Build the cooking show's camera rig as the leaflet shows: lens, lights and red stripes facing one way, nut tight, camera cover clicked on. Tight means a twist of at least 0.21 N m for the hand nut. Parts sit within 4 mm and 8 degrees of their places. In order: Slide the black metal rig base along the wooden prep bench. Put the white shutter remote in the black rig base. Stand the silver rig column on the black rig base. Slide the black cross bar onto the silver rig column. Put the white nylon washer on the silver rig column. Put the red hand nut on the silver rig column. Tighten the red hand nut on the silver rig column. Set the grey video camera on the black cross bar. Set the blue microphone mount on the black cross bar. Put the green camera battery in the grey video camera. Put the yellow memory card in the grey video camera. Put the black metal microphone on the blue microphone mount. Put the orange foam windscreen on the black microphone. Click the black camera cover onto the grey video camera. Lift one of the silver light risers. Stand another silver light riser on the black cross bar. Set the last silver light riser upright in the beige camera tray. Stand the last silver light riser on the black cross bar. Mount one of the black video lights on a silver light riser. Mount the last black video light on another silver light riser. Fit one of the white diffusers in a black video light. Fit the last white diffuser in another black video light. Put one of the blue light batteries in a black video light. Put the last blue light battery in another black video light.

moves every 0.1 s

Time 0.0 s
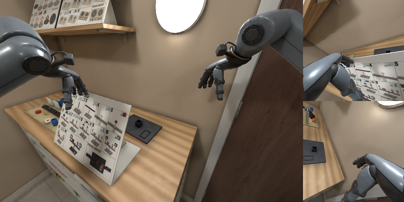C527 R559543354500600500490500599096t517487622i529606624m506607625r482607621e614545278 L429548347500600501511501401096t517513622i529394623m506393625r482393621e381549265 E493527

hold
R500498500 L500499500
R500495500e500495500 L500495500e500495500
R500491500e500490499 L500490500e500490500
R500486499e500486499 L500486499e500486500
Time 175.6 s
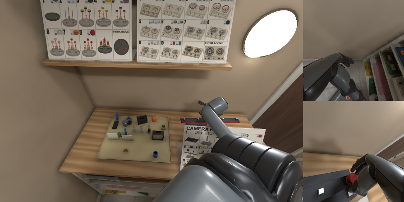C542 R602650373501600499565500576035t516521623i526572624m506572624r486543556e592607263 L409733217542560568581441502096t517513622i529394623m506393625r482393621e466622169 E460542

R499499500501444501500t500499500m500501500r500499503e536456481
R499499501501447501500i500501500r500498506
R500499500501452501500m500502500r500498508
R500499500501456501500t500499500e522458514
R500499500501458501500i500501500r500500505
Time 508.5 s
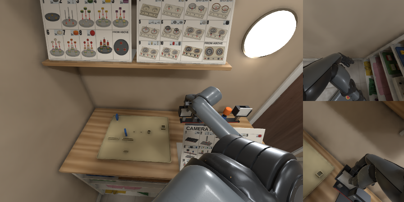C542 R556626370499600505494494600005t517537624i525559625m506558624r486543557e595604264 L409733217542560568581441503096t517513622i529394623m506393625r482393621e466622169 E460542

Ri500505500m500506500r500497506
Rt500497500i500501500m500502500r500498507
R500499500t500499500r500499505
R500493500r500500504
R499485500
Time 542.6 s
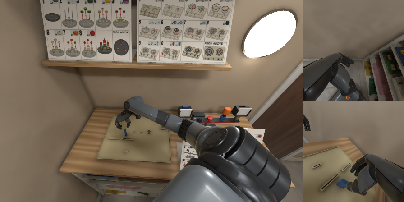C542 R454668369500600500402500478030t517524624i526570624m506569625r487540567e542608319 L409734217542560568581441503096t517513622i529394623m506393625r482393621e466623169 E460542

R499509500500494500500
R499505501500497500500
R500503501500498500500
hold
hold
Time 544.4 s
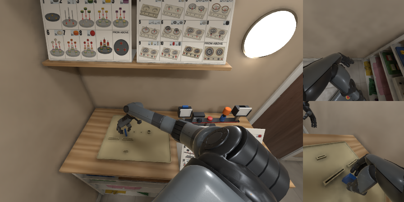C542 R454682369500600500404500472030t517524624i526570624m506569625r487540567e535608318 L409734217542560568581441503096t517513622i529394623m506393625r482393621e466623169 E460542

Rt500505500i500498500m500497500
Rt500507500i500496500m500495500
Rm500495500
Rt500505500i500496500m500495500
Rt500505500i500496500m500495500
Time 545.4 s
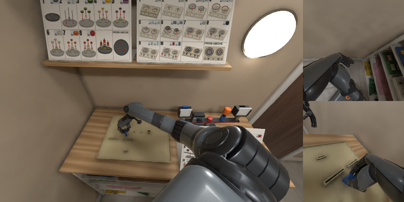C542 R454681369500600500404500472011t517533624i525561625m506560625r487540567e535608318 L409734217542560568581441503096t517513622i529394623m506393625r482393621e466623169 E460542

Rt500510498i500499499m500494499r500500499
Rt501515496i500497498m500492497r500500497
Rt501515495i500495498
Ri499494498r500500497
Rt501513496r500500497
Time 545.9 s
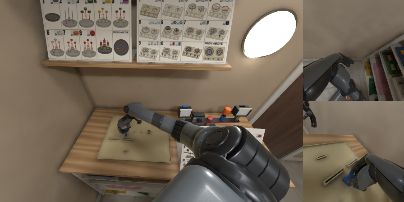C542 R454682369500600500404500472008t517536623i525561624m506559625r487540564e535608318 L409734217542560568581441503096t517513622i529394623m506393625r482393621e466623169 E460542

R500498500m500492497r500500497
R500496500
R500494500r500500497
R500493500
R500493500
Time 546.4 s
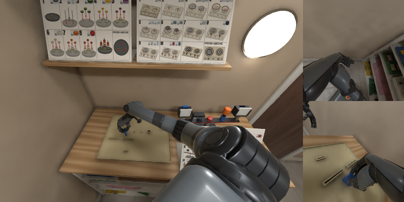C542 R454679369500600500404500472008t517535624i525561624m506559625r487540559e536608319 L409734217542560568581441503096t517513622i529394623m506393625r482393621e466623169 E460542

R500494500r500501498
hold
hold
R500499499r500501499
hold
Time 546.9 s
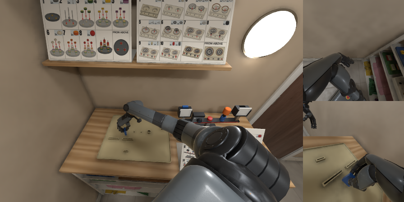C542 R454678369500600500404500472008t517535624i525561624m506559625r487542557e537608319 L409734217542560568581441503096t517513622i529394623m506393625r482393621e466623169 E460542

hold
R501492499500503500500
R501483497500506500500
R501476495500510500500
R500471493501513500500
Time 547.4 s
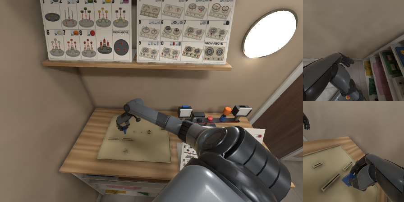C542 R454670368500600501401500483008t517535624i525561624m506559625r487542557e542609317 L409734217542560568581441503096t517513622i529394623m506393625r482393621e466623169 E460542

R501466491501516500500
R501463490500517500500
R500462490500518500500
R500461491500519500500
R500462491500518500500
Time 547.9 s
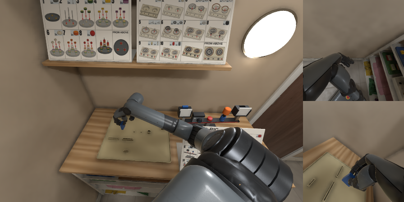C542 R454649363501600502401500517008t517535624i525561624m506559625r487542557e552611313 L409734217542560568581441503096t517513622i529394623m506393625r482393621e465623169 E460542

R501462490500518500500
R501462491500519500500
R505465492500518499500
R518471497500518499500
R533477503500518499500
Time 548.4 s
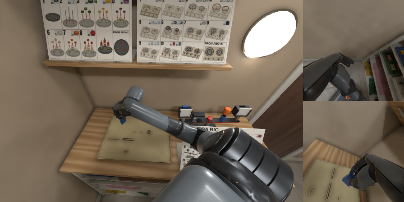C542 R460630359501600502414500550008t517535624i525561624m506559625r487542557e555613310 L409734217542560568581441503096t517513622i529394623m506393625r482393621e466623169 E460542

R544482508500518500500
R549484510500518500500
R551486510500517499500
R550486510501517498500
R550486511501518498500
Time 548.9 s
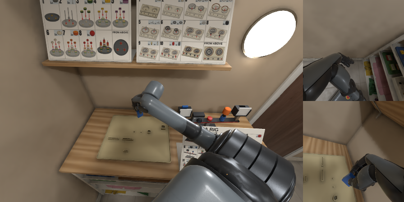C542 R487622364503600503435499576008t517535624i525561624m506559625r487542557e569613302 L409734217542560568581441503096t517513622i529394623m506393625r482393621e465623169 E460542

R550486511500518499500
R551487511500517499500
R551487511500517499500
R551486510500518499500
R551486510500518498500
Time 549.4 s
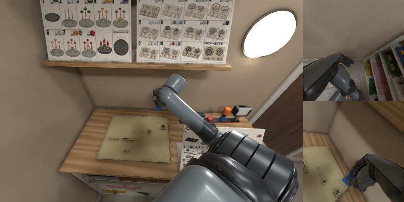C542 R515614369504600502465499594008t517535624i525561624m506559625r487542557e578612293 L409734217542560568581441503096t517513622i529394623m506393625r482393621e465623169 E460542

R550487511500517498500
R550487510500516499500
R552490506500512499500
R553492501499507499500
R553494498500503499500
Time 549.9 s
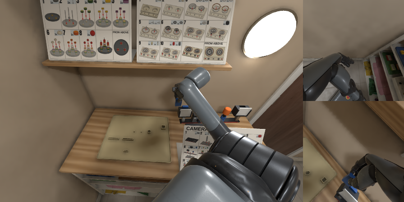C542 R543608372505600501486500599008t517535624i525561624m506559625r487542557e583611286 L409734217542560568581441503096t517513622i529394623m506393625r482393621e465623169 E460542

R553495496500501499500
R553496495
R553496495
R553496495
R553495495
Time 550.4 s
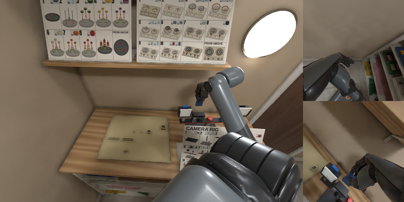C542 R573606369505600501486500599008t517535624i525561624m506559625r487542557e588610274 L409734217542560568581441503096t517513622i529394623m506393625r482393621e466623169 E460542

R553496495500500499500
R553497495
R553498499
R552501503
R552505508
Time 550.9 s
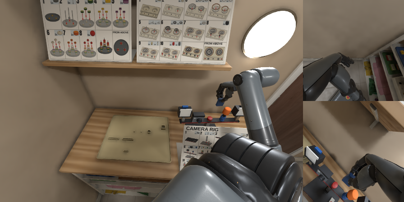C542 R602605368505600501486500599008t517535624i525561624m506559625r487542557e592606271 L409734217542560568581441502096t517513622i529394623m506393625r482393621e465623169 E460542

R552506511
R552507511
R552507511
R550507511
R547506510
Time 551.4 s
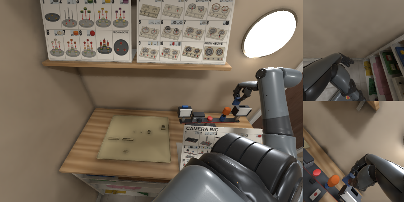C542 R630609374505600500486500599008t517535624i525561624m506559625r487542557e598599277 L409734217542560568581441502096t517513622i529394623m506393625r482393621e465623169 E460542

R539507509
R530507507
R520506505
R510505503
R504503501
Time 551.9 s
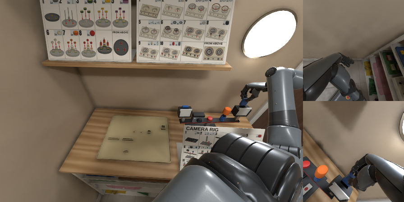C542 R642613376505600501486500599008t517535624i525561624m506559625r487542557e600593282 L409734217542560568581441503096t517513622i529394623m506393625r482393621e465623169 E460542

R502501500
R501500500
hold
hold
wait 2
R500501499501501500500
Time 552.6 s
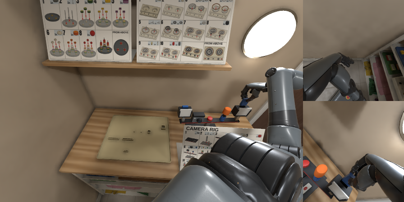C542 R643613377506600501487500599008t517535624i525561624m506559625r487542557e600593282 L409734217542560568581441503096t517513622i529394623m506393625r482393621e465623169 E460542

R501502497502503501500
R501503497502504501500
R501504498501503501500
R500504499
R500503500
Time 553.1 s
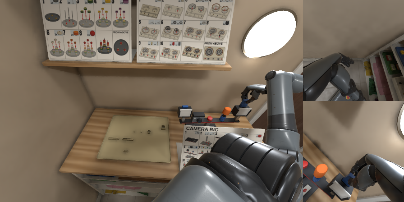C542 R643615376504600503491497600008t517535624i525561624m506559625r487542557e599595281 L409734217542560568581441503096t517513622i529394623m506393625r482393621e465623169 E460542

R500503500
R500504500
R500504500
R500505500
R500505500
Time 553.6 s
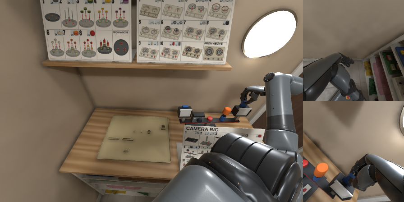C542 R644617376504600503491497600008t517535624i525561624m506559625r487542557e599596280 L409734217542560568581441503096t517513622i529394623m506393625r482393621e465623169 E460542

R500505500
R500504500
R500504499
R500505499
R500505500
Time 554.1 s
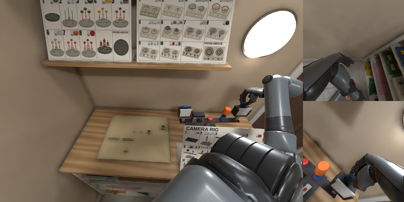C542 R644620376504600503491498600008t517535624i525561624m506559625r487542557e598597280 L409734217542560568581441503096t517513622i529394623m506393625r482393621e465623169 E460542

R500504500
R500504500
R500505500
R500505500
R500504500
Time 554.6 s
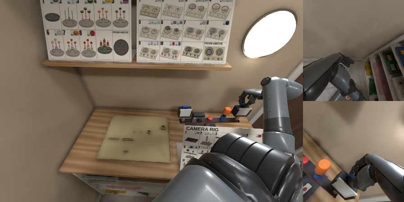C542 R644623376504600503491498600008t517535624i525561624m506559625r487542557e598598280 L409734217542560568581441503096t517513622i529394623m506393625r482393621e465623169 E460542

R500504500
R499505500
R500505500
R500505500
R500505500
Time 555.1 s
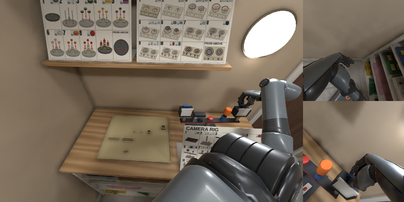C542 R644625376504600503491497600008t517536624i525561624m506559625r487542557e597599280 L409734217542560568581441503096t517513622i529394623m506393625r482393621e465623169 E460542

R500500500
hold
hold
hold
hold
hold
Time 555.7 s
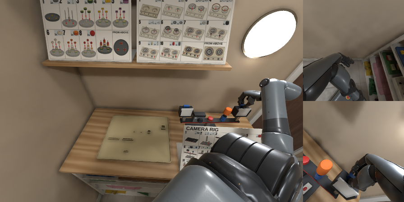C542 R644625376504600503491498600008t517536624i525561624m506559625r487542557e597598280 L409734217542560568581441503096t517513622i529394623m506393625r482393621e465623169 E460542

hold
Rt501511497r500501500
Rt500505499i500497500m500497499
Rt500499500i500501500m500501500r500499500
Rr500499500
Rt500498500i500502500m500502500
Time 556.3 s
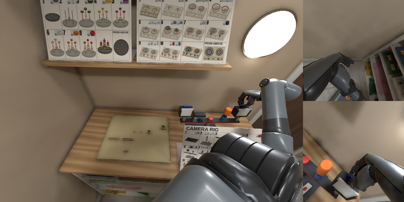C542 R644625376504600503491498600011t517534624i525562624m506560625r487542557e597598280 L409734217542560568581441503096t517513622i529394623m506393625r482393621e466623169 E460542

Rt500498500i500502500m500502500
Rt500496500i500504500m500504500
Rt500495500
Rt500495500i500501500
Ri500498500
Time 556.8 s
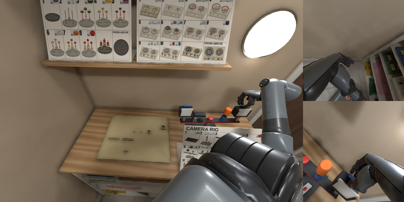C542 R644625376504600503491498600019t517530624i525566624m506564625r487542557e597598280 L409734217542560568581441503096t517513622i529394623m506393625r482393621e465623169 E460542

Ri500497500
R500495499
R500488499
R500479499t501500500
R502472497t500499500i500501500m500502500r500500502
